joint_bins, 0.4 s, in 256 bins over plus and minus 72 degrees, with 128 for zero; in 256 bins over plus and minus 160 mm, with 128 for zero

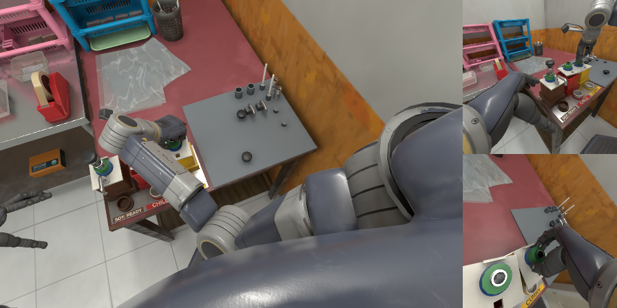R joints -69 41 45 66 -64 -91 81, 478 21 151, 0 1 -100, 58 -82 0, 35, tips 16 21 125, 24 70 125, 6 71 125, -10 43 56, -22 42 51. L joints 97 23 -45 81 79 -102 -50, 349 374 192, 4 -61 -79, -92 28 -26, 96, tips 15 12 123, 21 -106 124, 4 -106 125, -13 -107 122, -28 -104 102. Torso joints 699. Base. Head -22 64. Camera 90 -21 764, 41 -16 -90, -37 -93 0

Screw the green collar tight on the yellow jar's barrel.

129 129 128 127 128 127 128 89 126 117 130 129 134 129 128 133 129 128 128 128 128 128 128 128 128 128 128 128 128 128 255 128 128 128 128 128 128 128 128 128 128 128 128 128 128 128 128 128 128 128 128 128
